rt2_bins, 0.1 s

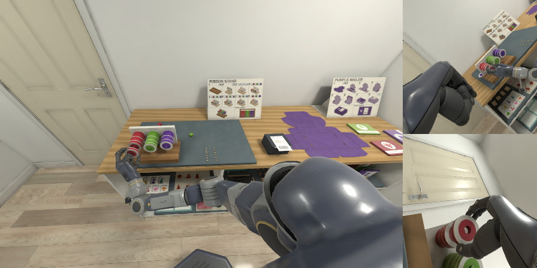R 634 17 124, 86 -50 1, 35 62 71, 56, tips 15 9 125, 24 80 126, 7 80 125, -10 42 56, -22 42 51. L 438 345 348, 24 -35 -91, -52 74 -42, 0, tips 21 -44 80, 18 -47 124, 6 -44 74, -10 -40 66, -22 -39 60. Base. Head -33 42. Camera 103 -43 633, 62 -40 -67, -54 -84 0

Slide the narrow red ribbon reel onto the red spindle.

0 131 126 128 128 128 128 145 128 128 128 128 128 128 128 128 128 128 128 128 128 128 128 128 128 128 128 128 128 255 128 128 128 128 128 128 128 128 128 128 128 128 128 128 128 128 128 128 128 128
